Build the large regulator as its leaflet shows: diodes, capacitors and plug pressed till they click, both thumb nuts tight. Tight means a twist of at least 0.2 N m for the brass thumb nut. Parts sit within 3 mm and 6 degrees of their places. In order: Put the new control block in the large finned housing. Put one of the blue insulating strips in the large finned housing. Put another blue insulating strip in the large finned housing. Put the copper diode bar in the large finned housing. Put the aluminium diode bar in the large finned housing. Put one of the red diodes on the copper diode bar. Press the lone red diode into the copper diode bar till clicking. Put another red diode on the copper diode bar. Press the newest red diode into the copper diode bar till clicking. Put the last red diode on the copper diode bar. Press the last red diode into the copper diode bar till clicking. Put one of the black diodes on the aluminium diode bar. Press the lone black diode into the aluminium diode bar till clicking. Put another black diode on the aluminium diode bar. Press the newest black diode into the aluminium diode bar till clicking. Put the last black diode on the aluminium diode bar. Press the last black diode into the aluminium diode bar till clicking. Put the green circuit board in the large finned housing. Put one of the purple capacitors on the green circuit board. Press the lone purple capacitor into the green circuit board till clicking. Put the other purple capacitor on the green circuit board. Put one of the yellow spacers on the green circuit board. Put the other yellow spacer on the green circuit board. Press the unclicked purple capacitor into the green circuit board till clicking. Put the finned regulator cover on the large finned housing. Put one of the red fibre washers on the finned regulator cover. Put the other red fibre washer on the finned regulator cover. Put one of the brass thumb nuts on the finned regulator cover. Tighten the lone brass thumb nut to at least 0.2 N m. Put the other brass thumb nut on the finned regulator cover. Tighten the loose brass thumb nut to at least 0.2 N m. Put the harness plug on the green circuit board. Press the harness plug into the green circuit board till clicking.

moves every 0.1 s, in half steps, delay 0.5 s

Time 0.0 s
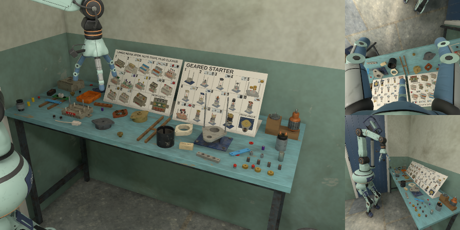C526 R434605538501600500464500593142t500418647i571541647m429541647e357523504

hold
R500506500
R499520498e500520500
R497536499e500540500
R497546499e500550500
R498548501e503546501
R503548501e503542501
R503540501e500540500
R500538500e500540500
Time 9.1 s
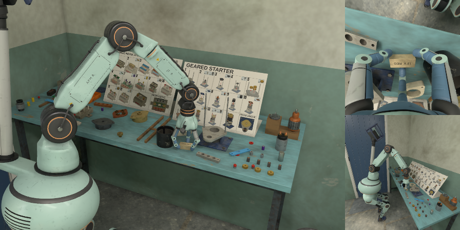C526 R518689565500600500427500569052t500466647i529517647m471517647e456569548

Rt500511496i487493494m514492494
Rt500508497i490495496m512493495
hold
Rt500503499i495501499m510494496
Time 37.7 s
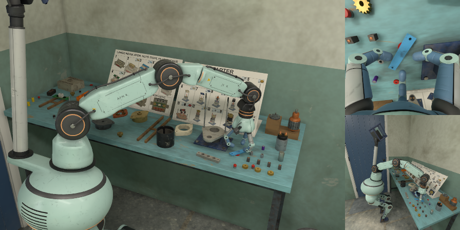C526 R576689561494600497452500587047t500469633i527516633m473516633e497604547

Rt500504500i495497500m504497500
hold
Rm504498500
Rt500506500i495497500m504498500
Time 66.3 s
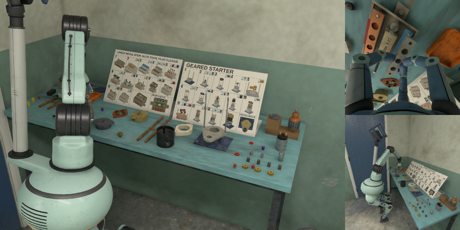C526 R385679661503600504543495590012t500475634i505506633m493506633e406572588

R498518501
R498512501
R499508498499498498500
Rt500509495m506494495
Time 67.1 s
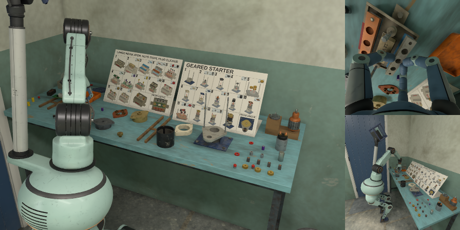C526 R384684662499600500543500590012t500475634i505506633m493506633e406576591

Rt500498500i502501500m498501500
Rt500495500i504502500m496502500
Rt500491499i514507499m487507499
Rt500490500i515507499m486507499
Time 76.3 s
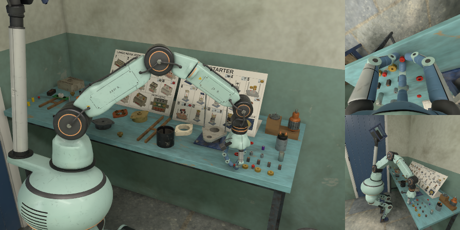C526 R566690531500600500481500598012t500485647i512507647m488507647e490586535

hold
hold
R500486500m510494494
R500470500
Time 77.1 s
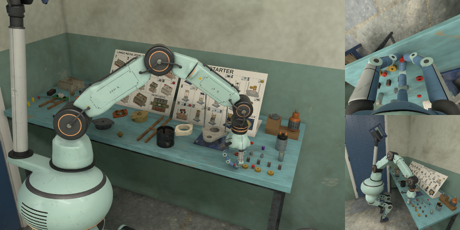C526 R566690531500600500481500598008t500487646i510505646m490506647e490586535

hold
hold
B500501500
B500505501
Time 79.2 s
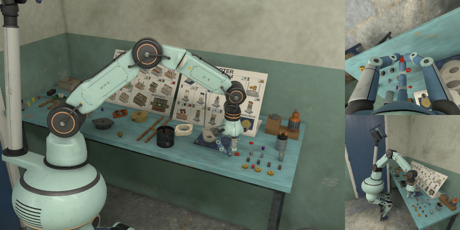C526 R559677536500600500480500598008t500487646i510505646m490506646e480581539

R392490565501510502500
R391496567499514503500
R393498566499514503500
R393498564501512502500
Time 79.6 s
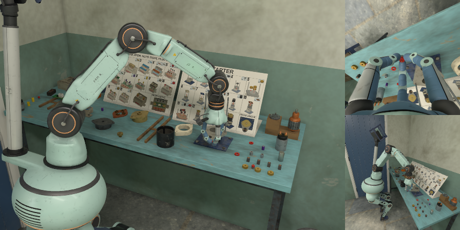C526 R541671546501600500480500598008t500487646i510505646m490506646e467569543

R393500564501512502500
R395500565501514502500
R391500567501514502500
R392500565499514503500
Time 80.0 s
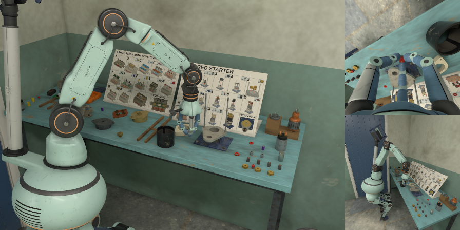C526 R518669560501600499489501599008t500487646i510505646m490506646e449558549

R393498564499514503500i492495495m509493494
R393498566501514502500
R393500566501512502500
R393500566501512502500
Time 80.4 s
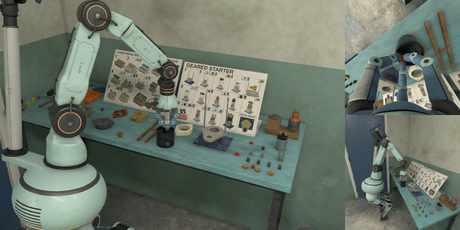C526 R494669574501600500498500600008t500487646i510505646m490506646e433552550

R393500566501514502500
R393500566502514503500
R391500567502514503500
R391500567501514502500
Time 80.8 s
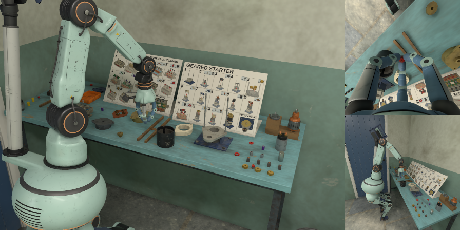C526 R474669586501600499507501600008t500487646i510505646m490505646e422549548

R391500567501512502500
R391500567502512503500
R391500567502514503500
R389502569501514502500
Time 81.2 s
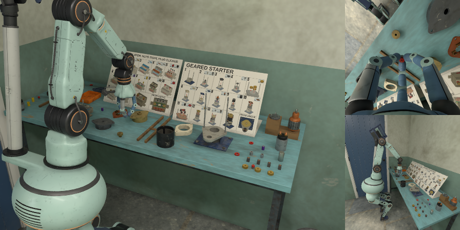C526 R447669601501600499519500598008t500487646i510505646m490505646e417548546

R391502567501514502500
R393502566502514503500
R393504566502512503500
R393510566501508502500
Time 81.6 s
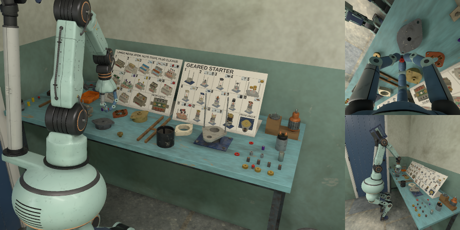C526 R424669615501600500528500596008t500487646i510505646m490505646e416549550

R393516566501504502500
R393520566
R401526561
R433536540
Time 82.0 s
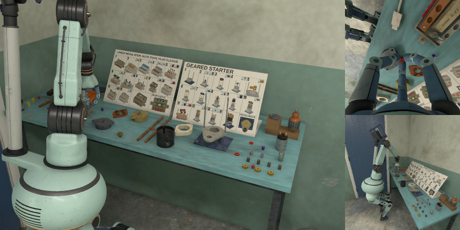C526 R400669628501600500538500593008t500487646i510505646m490505646e412552561

R465542523
R486528511
R495510503
hold
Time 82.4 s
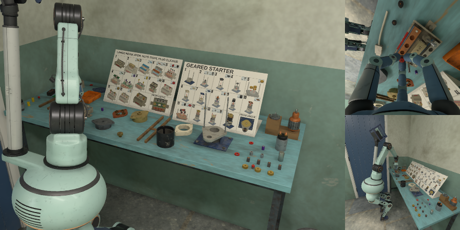C526 R377673642501600500540500591008t500487646i510505646m490505646e404559575

R500500500
R501502502503500501500
R503506501515500505500
R502510499525500510500
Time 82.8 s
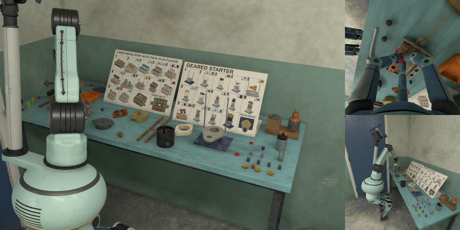C526 R370679646500600500541500591008t500487646i510505646m490505646e398565583

R501508497519500507500
R502508499508500502500
hold
R501504497
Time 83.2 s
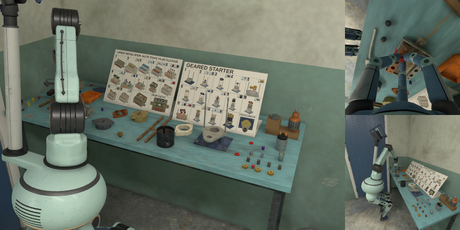C526 R370679646500600501540499591008t500487646i510505646m490505646e398565583

R503502493
R505502492i493494496m510495494
R505502497494500499500
R504500502491500497500
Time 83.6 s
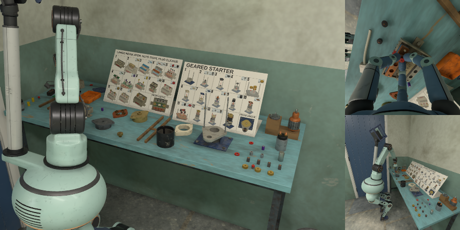C526 R370681647495599514541489591008t500487646i510505646m490505646e400562579

R499500503491500497500
R497500502492500498500i491496495m508494495
R494500502491500497500t500507497i492497496m507494496
R492502503491500497500t500506497i494497497m505495497
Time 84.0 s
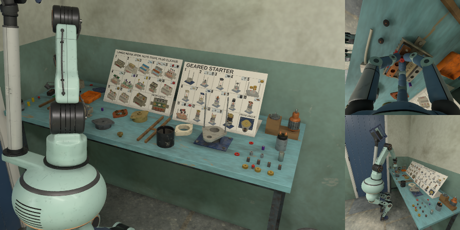C526 R371682645495599513541490591008t500487646i510505646m491506646e400562579

R495502503491500497500
R499502503493500497500i494496497m507494496
R502502503t500507497m508494496
R503502501i493495496m508494495
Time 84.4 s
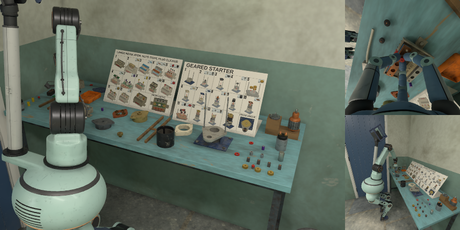C526 R370682646498600506541495591008t500487646i511505646m491506646e399563581

hold
Rt500509496i491495496m509494495
hold
hold
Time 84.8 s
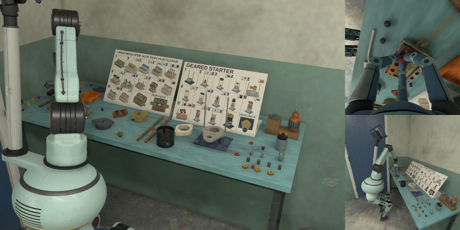C526 R370682646500600501540499591008t500487646i510505646m490505646e398566584

Rt500504498i496498498m504497498
Rt500499500i500500499m501500500
Rt500498500i502501500m498501500
R500500500t500496500i504502500m496502500
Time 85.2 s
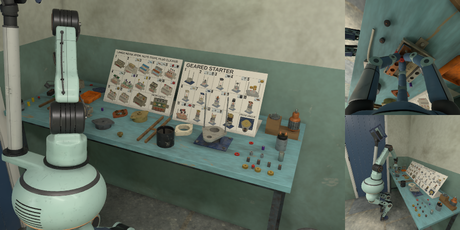C526 R370682646500600501541499591008t500486647i510505646m490505646e398566584

Rt500495500i505504500m493504500
Ri505504500m494504500
Rt500499500m496502500
Ri501501500
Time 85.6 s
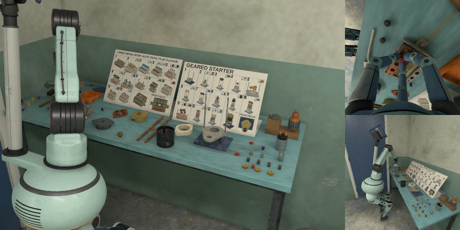C526 R370682646500600501541499591010t500485647i511505646m490506646e398566584

R500490500
R500472500
R499470498t500506499i496498500m504498500
R499484498
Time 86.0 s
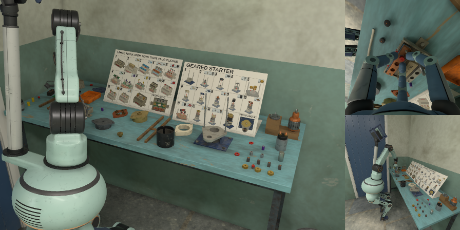C526 R370682646500600501541499591022t500480647i516509646m484509646e398566584

Rt500505500
Rt500504500i496498500m504498500
Rt500504500i496498500m504498500
Rt500504500i496498500m504498500
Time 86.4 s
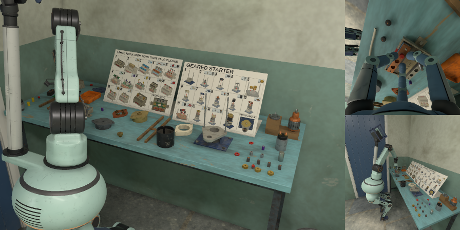C526 R370678646500600501541499591022t500481647i516509646m483509646e398565583

Rt500504500i496498500m504498500
Rt500504500i496498500m504498500
Rt500504500i496498500m504498500
Rt500504500i496497500m504497500
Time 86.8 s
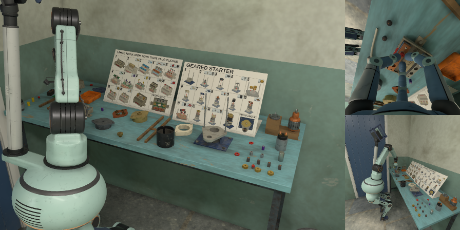C526 R370677646500600501541499591011t500488646i512507646m488507646e398564582

R500504500t500502499i497498498m503498498
R500508500t500505498i494496497m506496497
R500512500
R500514500
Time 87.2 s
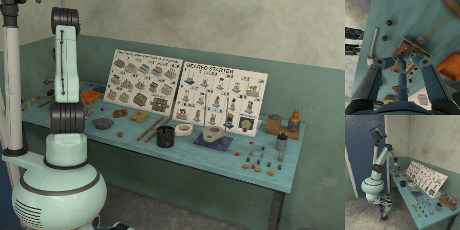C526 R370677646500600501541499591002t500492647i508505647m492505647e398564582

R500516500
R500516500t500505498i495497497m506497497
R500518500t500506497i494497497m507496497
Rm506497497
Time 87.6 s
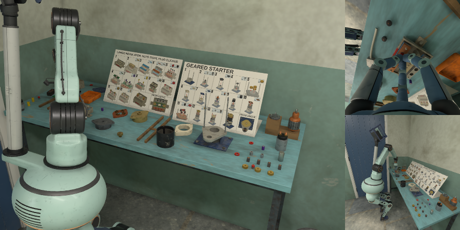C526 R370678646500600501541499591000t500493647i507504647m493504647e398564582

Ri494497497
Rm506497497
hold
R492506503498498501500t500503499i497498499m503498499
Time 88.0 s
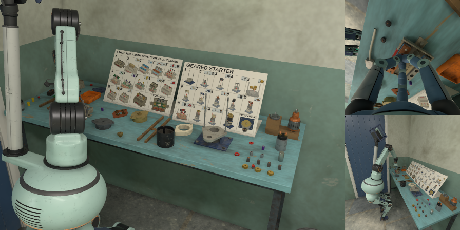C526 R370680646500600501541499591000t500494647i505502646m495503646e398565583

R479490509500494504500t500500501i500500501m501500500
R450484518504488509500t500498500i502501500m499501500
R412494530507478519500t500496499i503502499m499502498
R386504545512470526500t500490499i509504499m503503495
R384512553513468525500t500487499i511506500m501505495
R399510560515470524500t500490500i510505501m494505500
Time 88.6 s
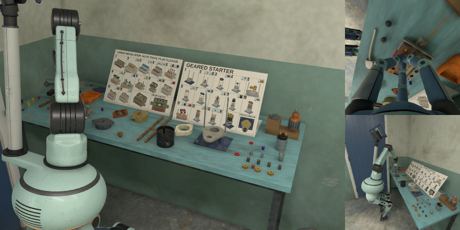C526 R369680646500600501540499592000t500494647i504502646m495502646e398565583

R409508573515472524500i506504501m495504501
R420508587517474522500
R432510601518474521500
R439508608517476520500
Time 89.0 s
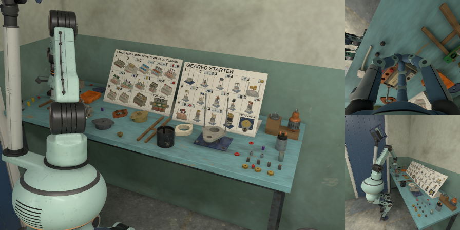C526 R353678652488599504526499597006t500489647i508505646m489505647e393568586

R442508613517476520500
R449516599518480517500
R463528576516486514500
R477526546511492510500
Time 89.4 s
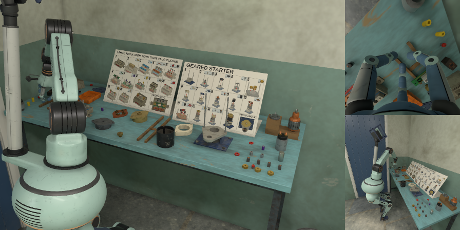C526 R334680665473596509508493599024t500479647i517510647m483510646e386578595

R490514521506496506500
hold
hold
R492508503
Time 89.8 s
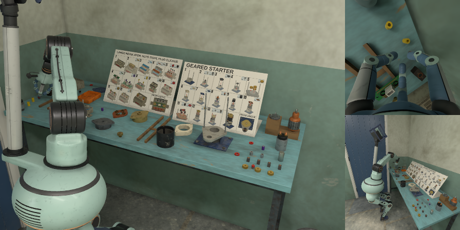C526 R319682690457589514490480597025t500479647i517510647m482510647e380599607

R486516504
R482518505
R484516505
R489512502
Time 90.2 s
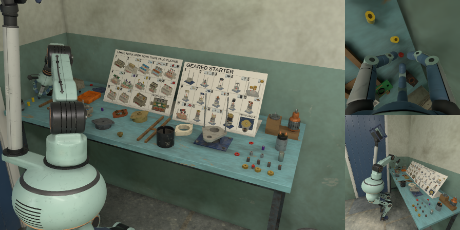C526 R316685696453587516487475596025t500479647i517510647m482510647e379607610

hold
hold
R500500500t500505500i496497500m504498500
hold
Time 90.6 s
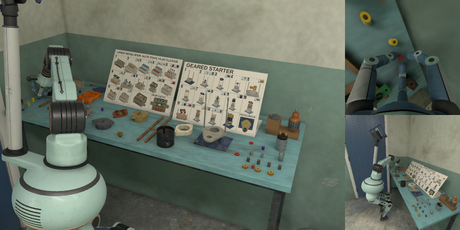C526 R313688697453587516487475596025t500479647i517510647m482510647e377610610

Rt500505500i496497500m504497500
Rt500501499i498499499m501499499
Rt500504498i494497497m506497497
Rt500508497i491495495m510494495
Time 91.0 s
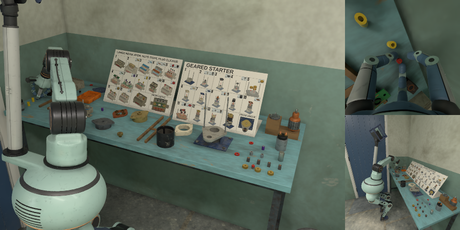C526 R312689697453586516487475596025t500480647i517510647m482510647e376612611

Rt500508497i491495496
Rm507494496
Rm505493496
Rt500505497i499500499m504493497
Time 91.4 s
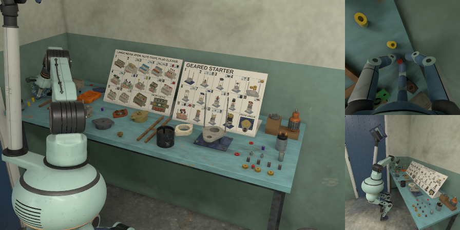C526 R312689697453586517487475596015t500484646i513507646m486508646e376612611

Rt500504498i501500500m502494498
R502498499
R504484495
R510470486i499500500
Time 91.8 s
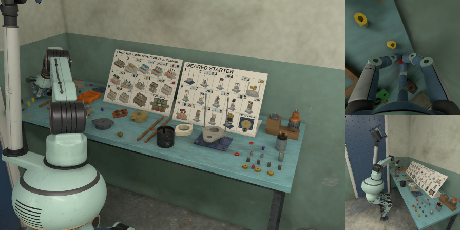C526 R312689697453586517487475596007t500487646i507504643m490509645e376612611

R530470457499502498500
R551482424498502497500
R564490404498502497500i499499499m504493497
R570494398497502495500t500505498i498498499
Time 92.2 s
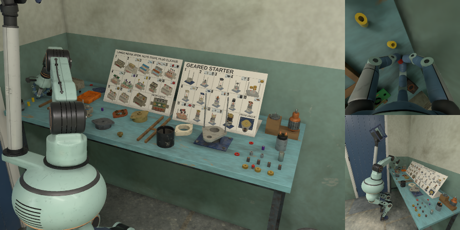C526 R312689697453586516487475596008t500486646i507504643m489508646e376612611

R572496394497502495500t500506497i497498498m505492496
R571496395497502495500
R571496395497504495500i498499499
R565500406
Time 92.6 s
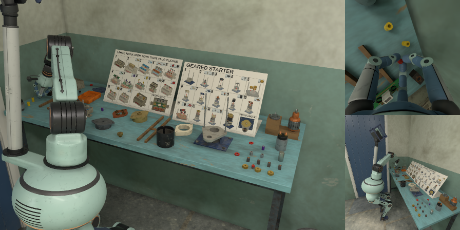C526 R320684685454587517488475596008t500486646i507504644m488508646e382596605

R548518434498502497500
R525534465498500497500
R509536487
R502526499t500505498m504494497
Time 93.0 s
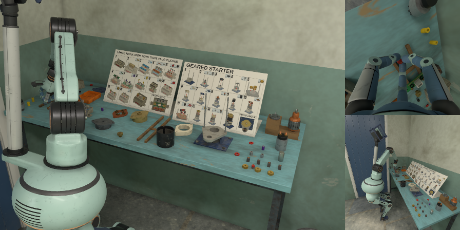C526 R336683663457588518490476597007t500486646i506503643m488507646e392575593

R500512500t500502499i499500500m501498499
Rt500499500i501501500m499501500
R500500500t500497500i503502500m497502500
Rt500495500i505503500m496502500
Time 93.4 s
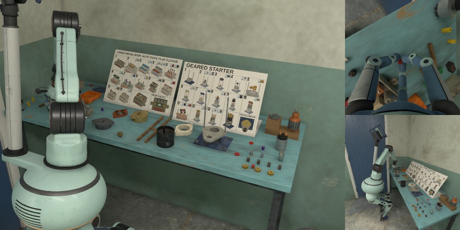C526 R345687651458589517491477597007t500486646i506504643m488507646e397568586

Rt500492500i510505502m493503500
Rt500494501i510505503m495502501
Ri508504503
Rt500497501i505503502
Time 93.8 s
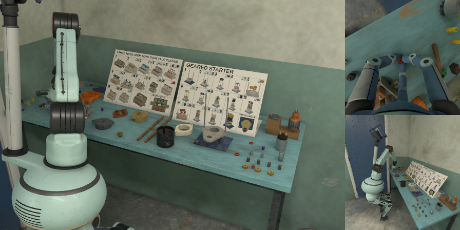C526 R345690650459589517491477597009t500485646i506504643m487508646e396569588

Rt500497501
Rt500496501
hold
hold
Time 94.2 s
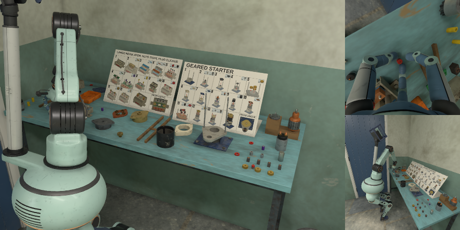C526 R345690651459589517491477597025t500479646i516509645m481511646e396569588

R497480499496500493500t500501500i497499499m503498499
R497462499493500485500t500505498i493496497m507496497
R497464499486502471500t500509497i490494496m510494496
R498476501479504456500
R499492506480504451500t500498501i502501501m498501501
R498510504485504458500t500495502i507504503m493504503
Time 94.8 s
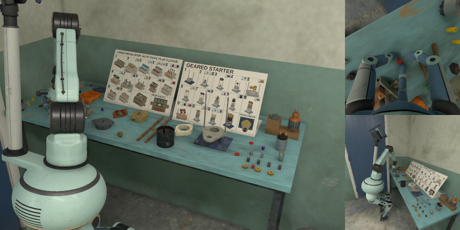C526 R345690651459589517491477597028t500478646i519511646m481511647e396569588

R498516501489504472500
R500510500494502487500t500498501i504502502
hold
hold
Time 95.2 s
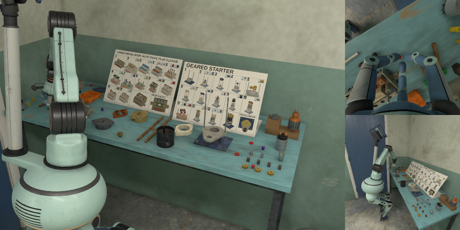C526 R345683650478597508489489599011t500484644i511506643m489506643e392568586

hold
R500510500
R502520499
R502522499
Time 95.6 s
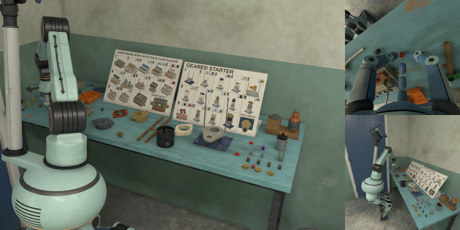C526 R346685650499600500490500599024t500480646i517510646m483510646e385574590

R502520499
R502512499
hold
hold
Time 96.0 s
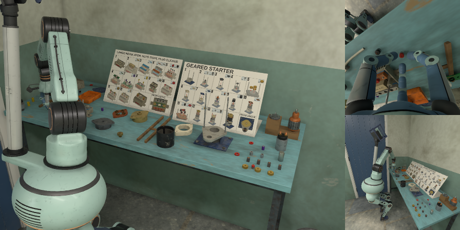C526 R346686650500600500490500599025t500480646i518510646m482510646e385574590

Rt500504500i496498500m504498500
hold
Rt500504500i496498500
Rt500504500i496498500m504498500
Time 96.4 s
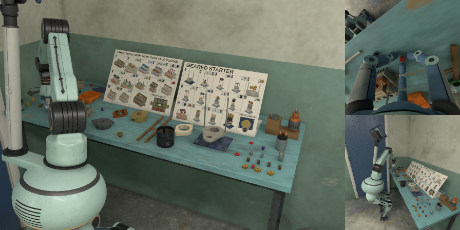C526 R346690650500600500490500599025t500480646i518510646m482510646e384576592

Rt500504500i496498500m504498500
Rt500504500i496498500m504498500
Rt500504500i496497500m504498500
Rt500501500i498499499m501499499
Rt500503498i494497497m505497497
